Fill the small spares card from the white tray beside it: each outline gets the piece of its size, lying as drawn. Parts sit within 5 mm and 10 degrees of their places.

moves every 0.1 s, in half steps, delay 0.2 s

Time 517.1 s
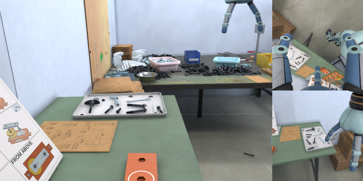C517 R594516476501600500515500401142t500418647i571541647m429541647e595421394

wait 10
R500506500
R503520501e500520500
R503536501e497540499
R503546501e497550499
R501546502e497546499
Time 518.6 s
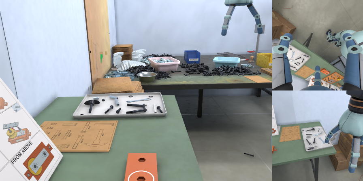C517 R594519476501600500515500401142t500418647i571541647m429541647e594423394

R497544499e497544499
R497542499e497542499
R497536499e498540497
R500522500e499532494
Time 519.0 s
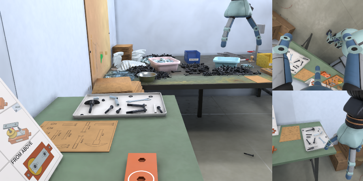C517 R594529476501600500515500401142t500418647i571541647m429541647e594433394

R500506500
hold
hold
hold
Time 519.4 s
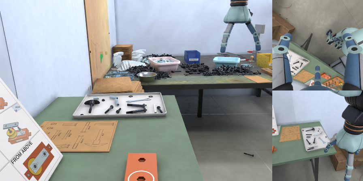C517 R594533476501600500515500401142t500418647i571541647m429541647e594440393

hold
B500499500
B502494500
B505488500
B508482500
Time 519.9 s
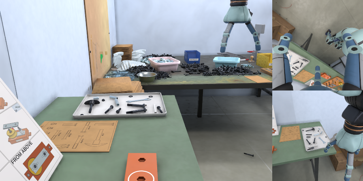C517 R594533476501600500515500401142t500418647i571541647m429541647e594440394

B510477500
B511473500
B512469500
B513467500
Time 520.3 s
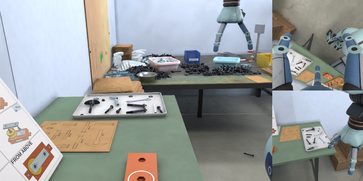C517 R589533484501600500515500401142t500418647i571541647m429541647e589440400

B514465500
B514465500
B514467501
B513469501
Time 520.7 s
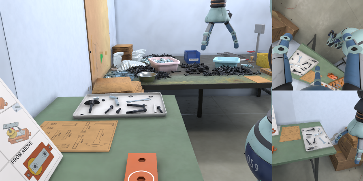C517 R581533498501600500515500401142t500418647i571541647m429541647e582440414

B512471500
B510475500
B508480500
B506485500
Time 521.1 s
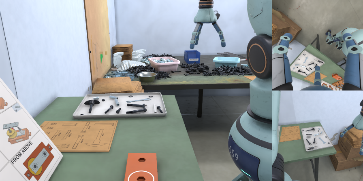C517 R573533510501600500515500401142t500418647i571541647m429541647e574440427

B504491500
hold
hold
hold
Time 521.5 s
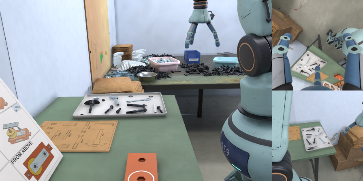C517 R570533516501600500515500401142t500418647i571541647m429541647e570440433

hold
hold
R492504498500490500500t500507500i494497500m506497500
R484508493500478500500t500512500i490494500m510494500
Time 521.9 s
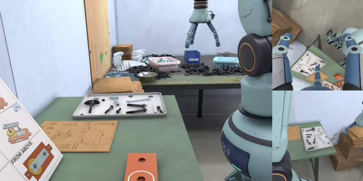C517 R570533515501600500515500401142t500418647i571541647m429541647e570440433

R468518489500458500500t500511500i490494500m510494500
R453526484500438500500t500509499i491495499m509495499
R444532480500426500500t500506500i491495500m509495500
R437534477501420502500t500505500i490495500m510495500
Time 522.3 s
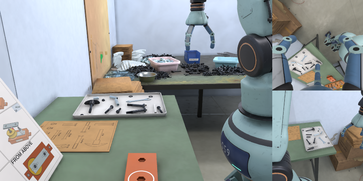C517 R565536513501600500538500408124t500430647i560535647m440535647e569440433

R437534477501418502500t500505500i490494500m510494500
R437534477501416502500t500507500i490494500m510494500
R437536477501416502500t500508500i490494500m510494500
R438534478498418501500t500508500i490494499m510494499
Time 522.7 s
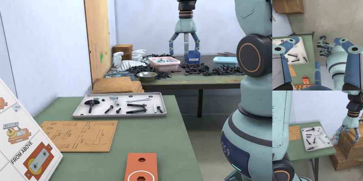C517 R553543509501600501580500440104t500436647i550529647m450529647e565440432

R438534478498418501500t500508500i490494495m510494495
R438536478501418502500t500508500i490494491m510494491
R438534478501418502500t500509500i489493487m511493487
R437534477499416503500t500511495i490494490m510494490
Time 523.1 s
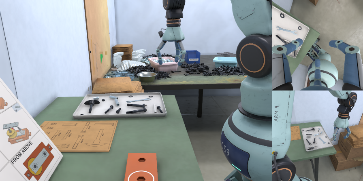C517 R539551504501600500600499500079t500446647i538522645m462522645e560442433

R437536477499416503500t500512492i490495495m510495495
R438534478501418502500t500512488i491495498m509495498
R437534477500418500500t500513490i495497499m505497499
R436534478500416500500t500510494i496497500m504497500
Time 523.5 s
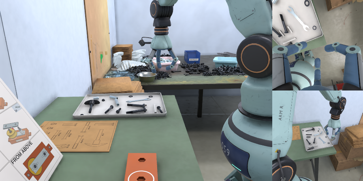C517 R523559499500600500576500565047t500461641i524514633m476514633e555444435

R436536478499416503500t500507497
R438534478499418503500t500505499i498499500m502499500
R442532481500422500500t500504500
R448528482500430500500t500504500
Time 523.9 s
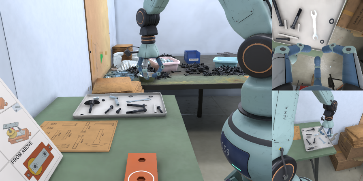C517 R509567494500600500522500598031t500473633i519510633m481511633e548448437

R461522486499450503500t500503500i498499499m502499499
R479512492499472503500t500504498i495497497m505497497
R491504496501488502500t500501499i498499499m502499499
R497500499500496500500t500500501i501501501m499501501
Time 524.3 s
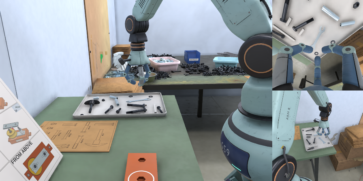C517 R499573490500600500477500597026t500478632i518510632m482510632e541452438

R500500500i503502502m497502502
Rt500500501
hold
hold
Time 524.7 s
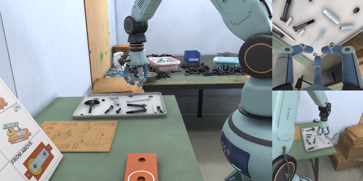C517 R498573490500600500473500596026t500479633i518510633m482510633e540453438

R501514502
R503530501
R503544501
R501552502
R503552501
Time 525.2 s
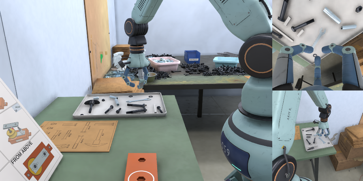C517 R499575490500600500473500596026t500479633i518510633m482510633e539454440

R503546501
R503534501
R500524500
R500514500
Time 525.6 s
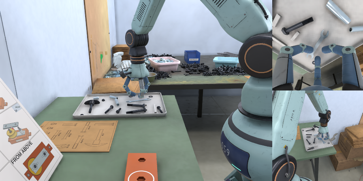C517 R499587490500600500473500596026t500479633i518510633m482510633e535459444

R500508500
R500504500
hold
hold
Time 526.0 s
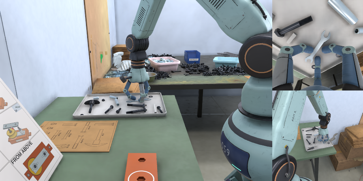C517 R499591490500600500473500596026t500479633i518510633m482510633e534461445

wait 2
Rt500506500i496498500m504498500
hold
Ri496498500m504498500
Rt500504500i496498500m504498500
Rt500503500i496498500m504498500
Rt500501500i496498500m504498500
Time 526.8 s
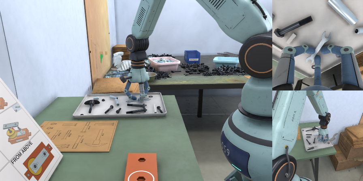C517 R499591490500600500473500596017t500485632i515509632m485509632e534461445

Rt500498500i501500500m504497500
Rm504497500
Rt500499500i500499500m500499500
Rt500503499i496497499m501498499
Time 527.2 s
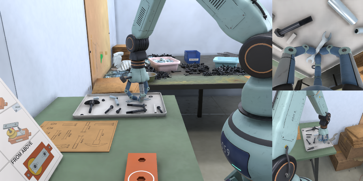C517 R499591490500600500473500596012t500485633i512508633m489508633e534461445

Ri496497498
hold
Ri499498499m501498499
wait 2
R500496500
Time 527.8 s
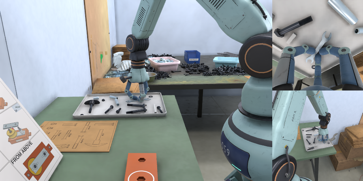C517 R499591490500600500473500596010t500485632i510507632m491507632e534461445

R500488500
R500478500i500497499m500497499
R499470498i498498498m501498498
R492464491500492500500
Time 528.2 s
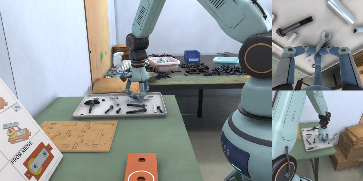C517 R499590490500600500473500596010t500485633i510507632m491507632e534460445

R482464478500480500500
R465470453501458502500
R450478432503440501500
R439486417504428502500
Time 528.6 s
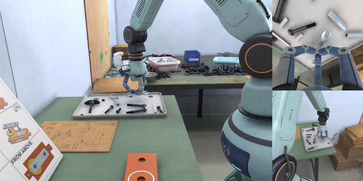C517 R496581487500600500463500593009t500485633i509507631m491506631e536457441

R435494413502422503500
R434500411501420502500
R434500411499422503500
R433500410500422504500
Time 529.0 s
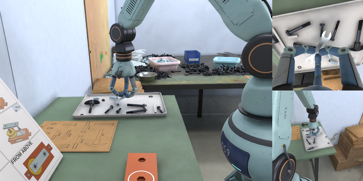C517 R485579471498600502424497564009t500485633i509506631m491506631e534454431

R433500410500420504500
R434502411498420504500
R432504413498420504500
R431506411499420505500
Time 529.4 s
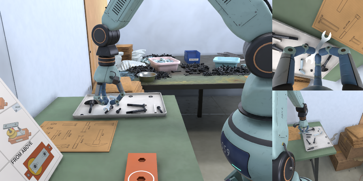C517 R468579448495600501400495502009t500485633i509506631m491506631e530456423

R431506411496420505500
R431506411496420505500
R432508413496422505500
R431508411496420505500
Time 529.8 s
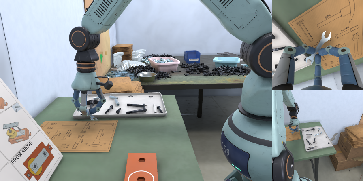C517 R453580429494600496418492444009t500485633i509506631m491506631e523461417

R431506411495420503500
R435506418497426502500
R443506427497434502500
R458504446497452502500
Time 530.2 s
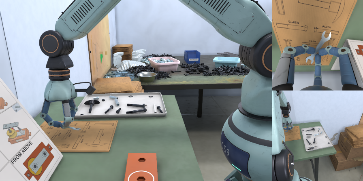C517 R438582409497599490464490407009t500485633i509506631m491506631e514470411

R476502468497472502500
R490500487498486501500
hold
hold
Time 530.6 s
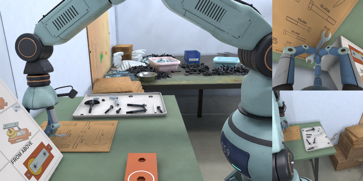C517 R430583398500599488495488401009t500485633i509506631m491506631e507479406

hold
hold
R499514498498502501500
R498526497
R496530498501502502500
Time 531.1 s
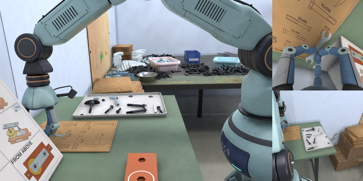C517 R430583398500599488495488401009t500485633i509506631m491506631e507480406

R496528498
R499520498500502500500
R500512500
R500506500
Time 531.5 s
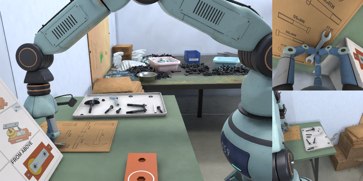C517 R429589398499599488494488401009t500485633i509506631m491506631e506483406

hold
hold
hold
hold
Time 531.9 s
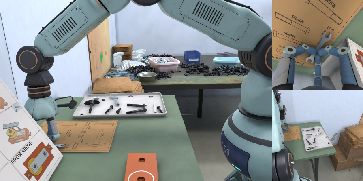C517 R429590398499599488494488401008t500485633i509506630m491507631e505483406

Rt500501499m500499499
Rt500499500m500499500
Rt500498500i502501500m498501500
Rt500495500i504503500m496502500
Rt500494500i508505501m492504501
Rt500496500i507504502m493503501
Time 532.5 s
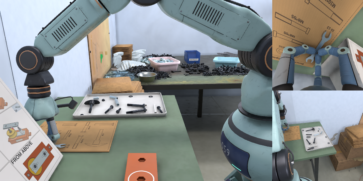C517 R429590398499599488494488401009t500484632i509505630m491507631e505483406

Ri506503502m494502501
Rt500499501
hold
Rt500499501
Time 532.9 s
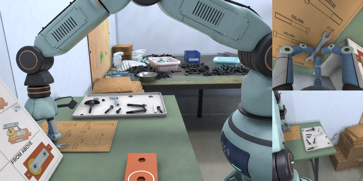C517 R429590398499599488494488401023t500480632i516510632m484511632e505483406

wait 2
R500494500t500499500
R500486500
R500478500
R501470502
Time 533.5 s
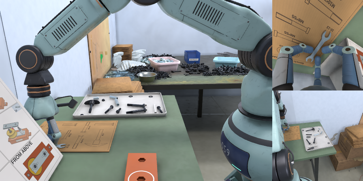C517 R429589398499599488494488401026t500479633i518510632m482511632e505483406

R504468514t500501500
R510468529502500499500
R520474560502502499500
R529482588504502500500
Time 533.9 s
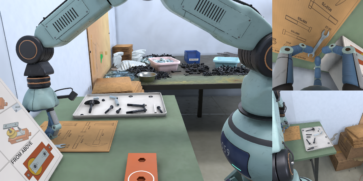C517 R430583400499599488494488401026t500479633i518510632m482511632e507480406

R535488607504504500500
R537494613504504500500
R536500616504504500500
R538500615506504499500
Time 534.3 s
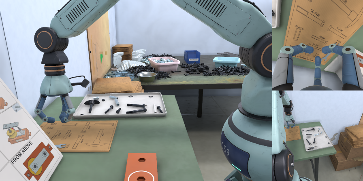C517 R436579420499600490491490401026t500479633i518510632m482511632e511473414

R539502616
R538506619506502499500
R537508618506504499500
R538510615506504499500
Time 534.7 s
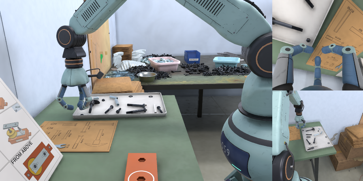C517 R444580442499600493489493401026t500479633i518510632m482511632e515471424

R537510618506504499500
R536510616504504500500
R536510609504504500500
R532508597504504500500
